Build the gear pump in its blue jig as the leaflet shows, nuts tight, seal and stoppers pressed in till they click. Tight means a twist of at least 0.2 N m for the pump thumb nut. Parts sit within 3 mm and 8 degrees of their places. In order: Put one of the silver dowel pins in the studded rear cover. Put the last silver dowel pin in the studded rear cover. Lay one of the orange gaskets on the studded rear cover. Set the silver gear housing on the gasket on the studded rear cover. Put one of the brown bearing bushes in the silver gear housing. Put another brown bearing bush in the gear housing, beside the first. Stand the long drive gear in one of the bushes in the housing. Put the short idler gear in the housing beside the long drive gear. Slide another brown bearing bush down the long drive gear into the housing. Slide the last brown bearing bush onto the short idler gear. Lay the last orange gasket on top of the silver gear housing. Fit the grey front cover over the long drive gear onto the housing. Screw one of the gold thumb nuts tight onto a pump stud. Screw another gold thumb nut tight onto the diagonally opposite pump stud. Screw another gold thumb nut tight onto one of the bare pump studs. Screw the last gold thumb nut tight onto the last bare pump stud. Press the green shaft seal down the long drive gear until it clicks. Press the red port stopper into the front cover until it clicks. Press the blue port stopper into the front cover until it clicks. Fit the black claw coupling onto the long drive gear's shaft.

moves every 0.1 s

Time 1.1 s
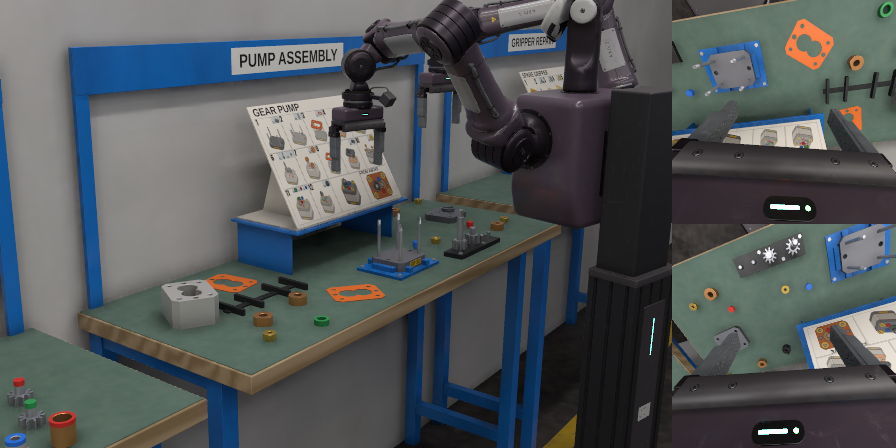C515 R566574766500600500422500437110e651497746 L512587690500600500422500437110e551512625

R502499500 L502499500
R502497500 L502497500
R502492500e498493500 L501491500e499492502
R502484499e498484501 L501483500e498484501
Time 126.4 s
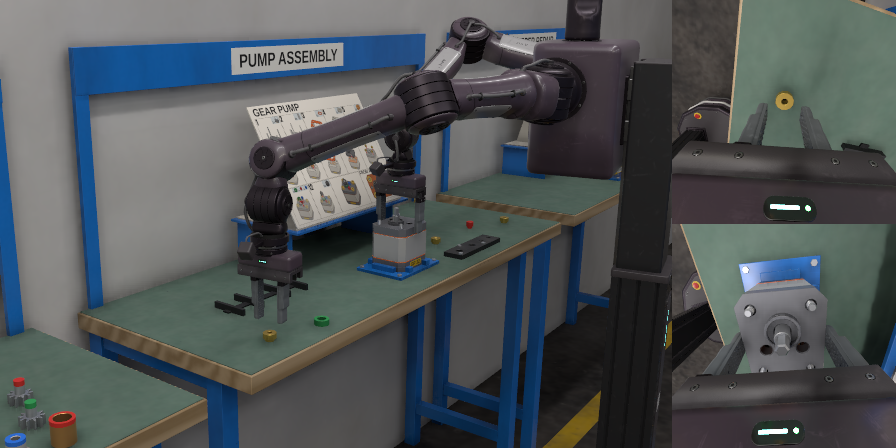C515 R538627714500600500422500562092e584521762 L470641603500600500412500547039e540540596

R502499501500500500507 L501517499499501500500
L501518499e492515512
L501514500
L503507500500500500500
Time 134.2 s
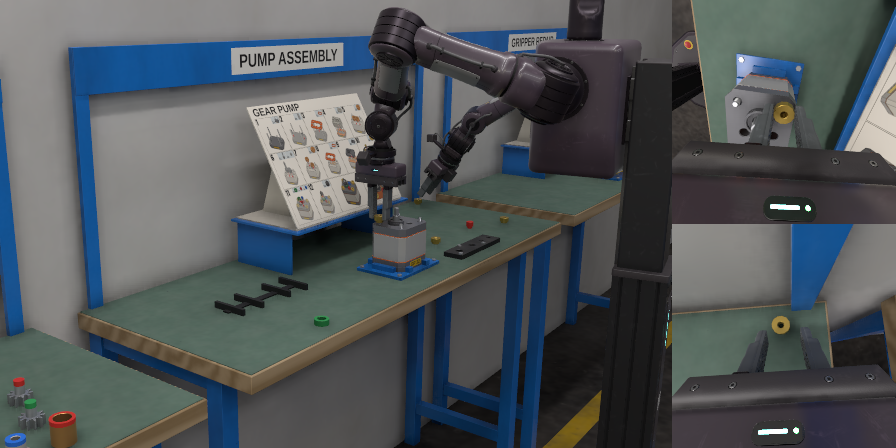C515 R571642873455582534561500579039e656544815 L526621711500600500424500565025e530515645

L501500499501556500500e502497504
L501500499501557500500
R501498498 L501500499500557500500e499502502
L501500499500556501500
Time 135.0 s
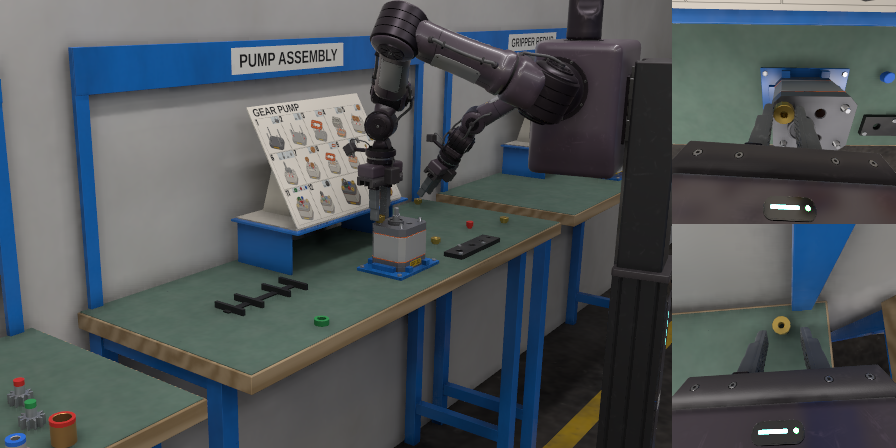C515 R571642873455583534561500579039e656544815 L526621711500600500575500566025e531513645

L501500499501556500500e499504501
L501500499500557500500e500501503
L501500499500557500500e500500504
L501500499501556500500e499502501
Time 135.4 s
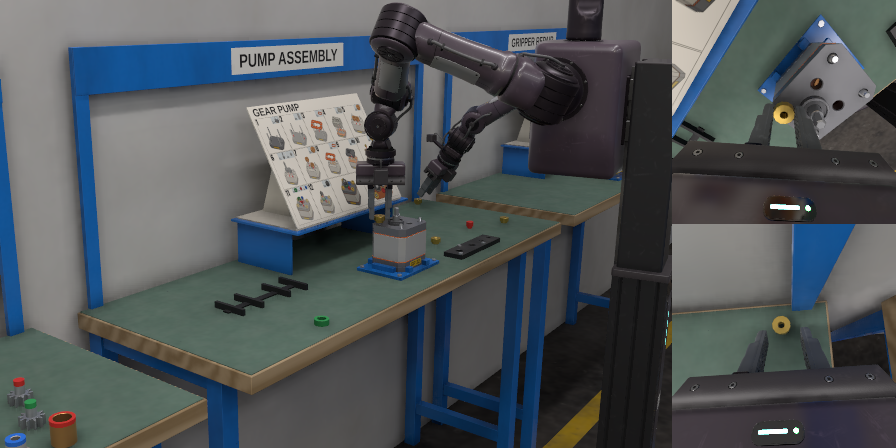C515 R571642873455583534561500579039e657544815 L526621711500600500599500487025e531513645

L501500499501556500500e499502502
L501500499500556500500e500501503
L501500499500556500500e500501504
L500500499500556500500
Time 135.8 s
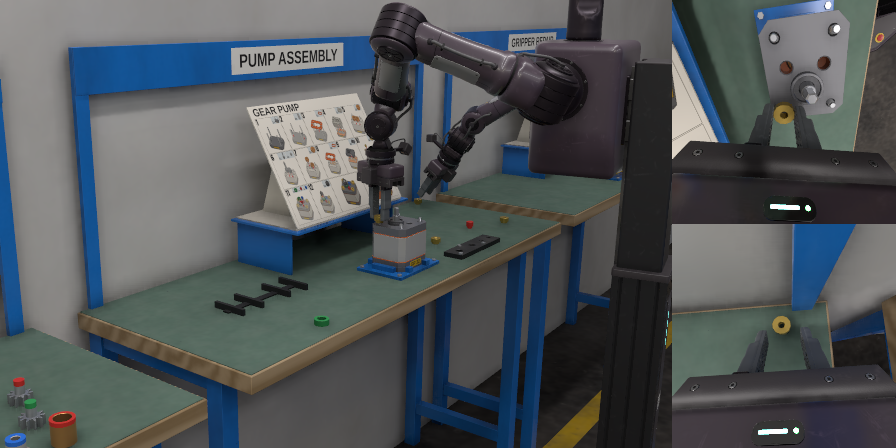C515 R571642873455583534561500579039e656544815 L526621711501600500556500417025e531513645

L500501499500552500510
L500501499500533500505
L500501499500512500500
L500500498
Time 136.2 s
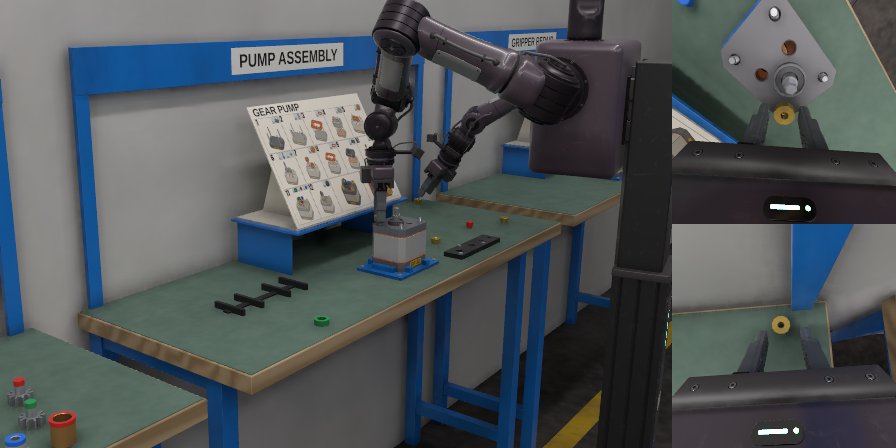C515 R571642873455583534561500579039e656544815 L526621711501600499508499400031e532511647

hold
hold
L501499498501496500500
L501499499501475500500
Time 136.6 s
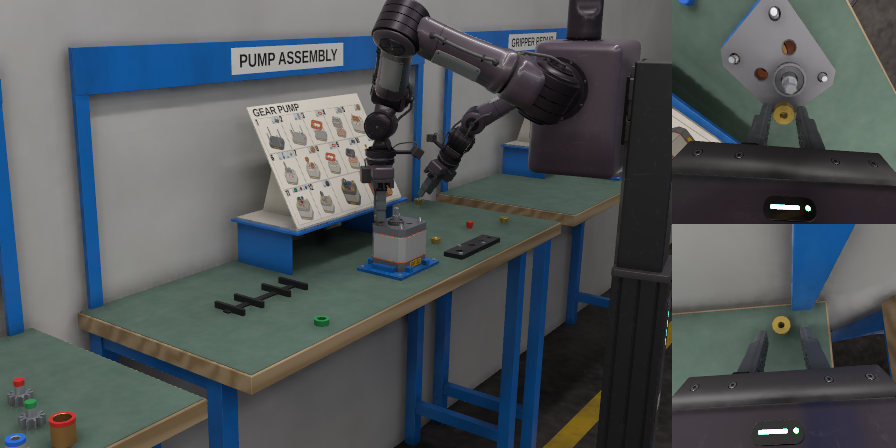C515 R571642873455583534561500579039e657544815 L527621710501600500510500401030e532511647

L500499499500453500500
L500500498499443500500
L500500498500442500500
L501499499500442500500e496512497
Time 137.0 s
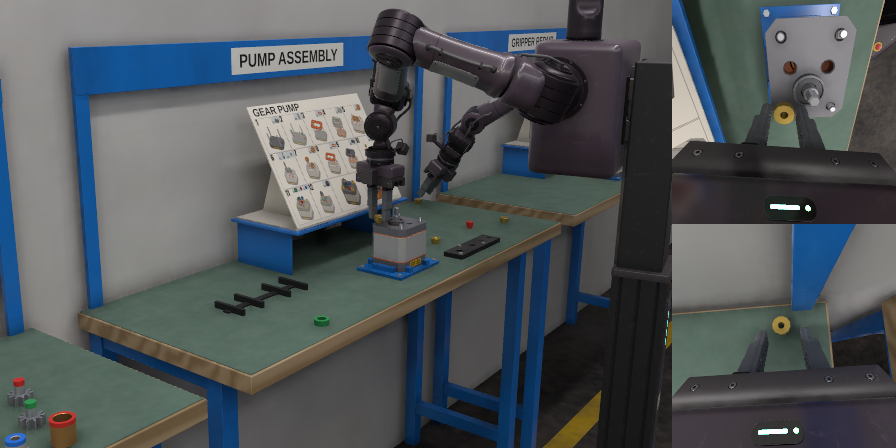C515 R571642873455583534561500579039e656544815 L526621711501600500578500437030e529517644

L501498498500442500500
L501499498500442500500
L500500499500441500500
L500500499500441500500e497511499
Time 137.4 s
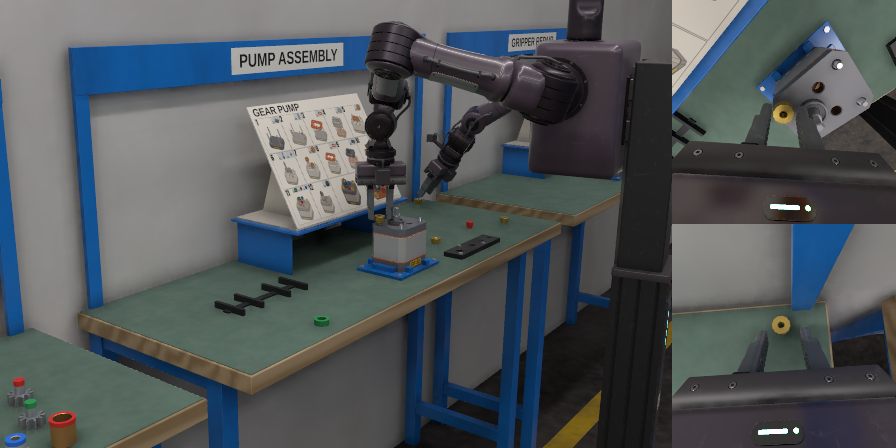C515 R571642873455583534561500579039e657544815 L526621710501600500598499521030e527522642

L501500499500442500500
L501499499500442500500
L500499498500442500500e500501503
L501500498500442500500
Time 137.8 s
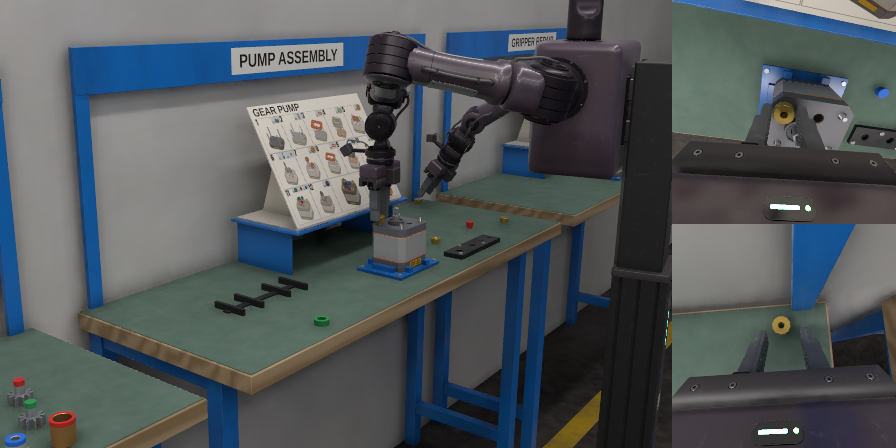C515 R571642873455583534561500579039e657544815 L526621710501600500546499589030e527525641

L501499499500442500500e500499503
L501500498500441500500e500499503
L500499499500441500500e500499503
L501500498500442500500e500500503
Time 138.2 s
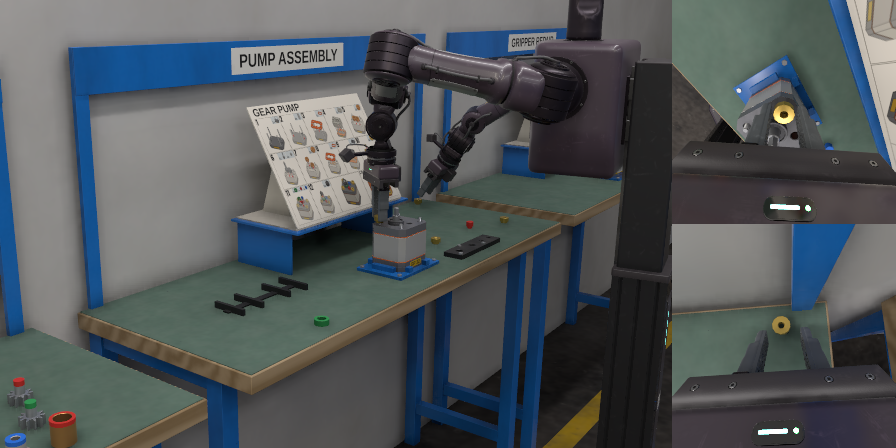C515 R571642873455583534561500579039e656544815 L526621711500600500460500592030e527525641

L500499498500442500500e500500503
L501499499500442500500e500499504
L501500499500441500500e500501504
L501500499500441499500e500500503
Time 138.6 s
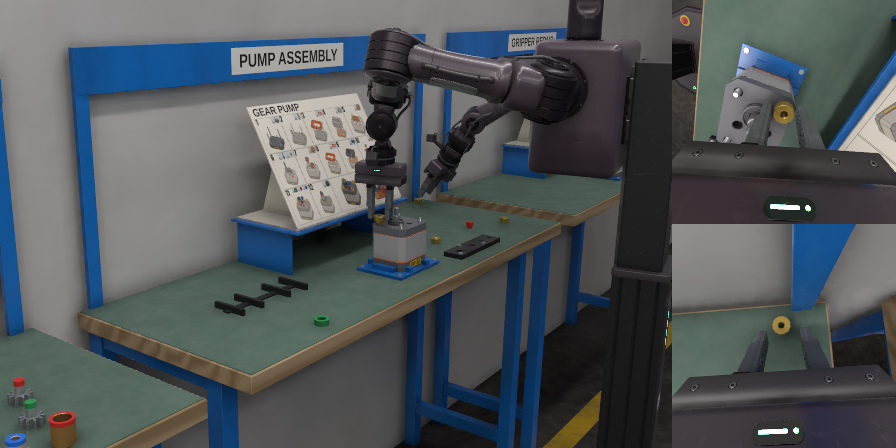C515 R571642873455583534561500579039e656544815 L526621711500600500404500528030e527525641

L500499498500442499500e500501503
L500499498500442500500e500499503
L501500498500442500500e500501503
L501499499500442500500
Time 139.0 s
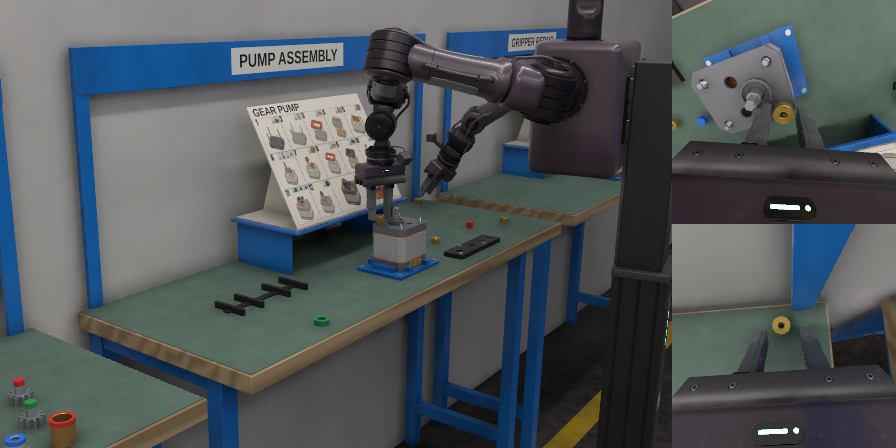C515 R571642873455583534561500579039e656544815 L526621710500600500418500443030e527524641

L501499499500445500470
L501500499500466500500e499505502
L500500498
L500499499500499500500
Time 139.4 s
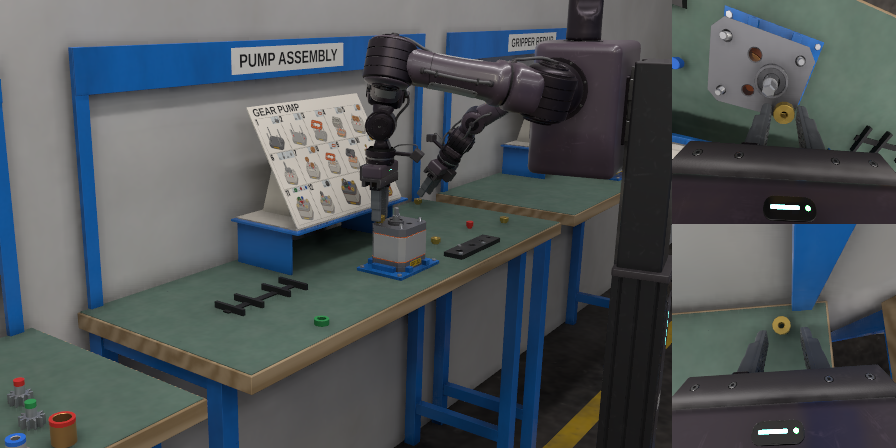C515 R571642873455583534561500579039e657544815 L526621711500600500457500410030e527527641

hold
hold
hold
hold
L501499498500524500500
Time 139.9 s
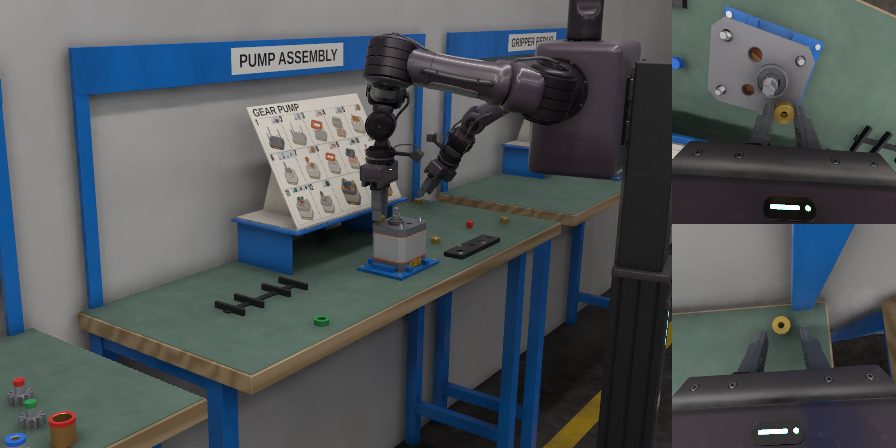C515 R571642873455583534561500579039e657544815 L526621711500600499457500410025e527527641

L500499498500549500500
L500499498500558500500e502489506
L500499498500558500500
L500499498500558501500e503488506
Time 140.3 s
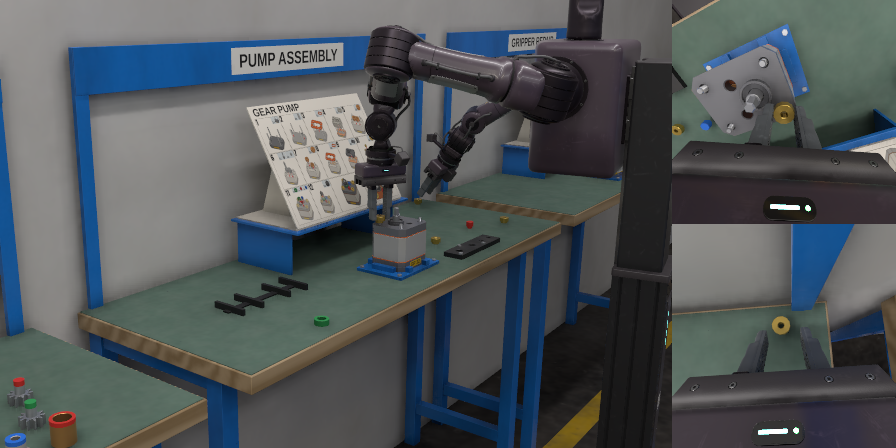C515 R571642873455583534561500579039e656544815 L526621711500600499405500468025e527523642

L500499499500558501500
L500499499500558500500e504487507
L500499499500558501500
L500499499500559501500e505486508
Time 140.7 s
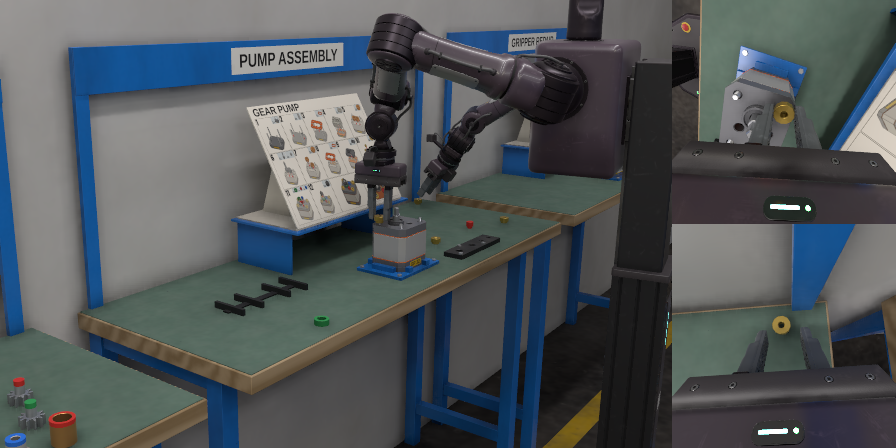C515 R571642873455583534561500579039e656544815 L526621711500600500415500553025e529517644

L500499499500559501500
L500499499500558501500e502495505
L500500499500558501500
L500500499500558500500e500499501
